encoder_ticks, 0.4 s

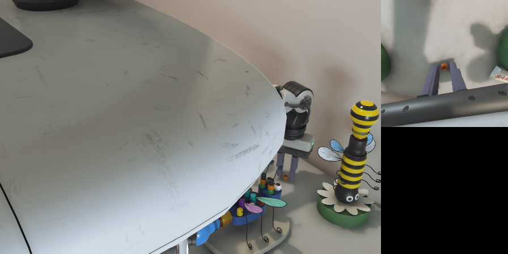R joints -54 85 97 62 -90 -81 -32, 834 256 783, 0 -1 -100, -42 91 -1, 22. Torso joints 618. Base. Camera 44 -348 1493, 53 68 -51, 79 -61 0
1430,3015,3155,2748,1027,1123,1683,22,618,0,0,2048

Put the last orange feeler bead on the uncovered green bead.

1431,3007,3157,2745,1033,1128,1684,22,618,0,0,2048
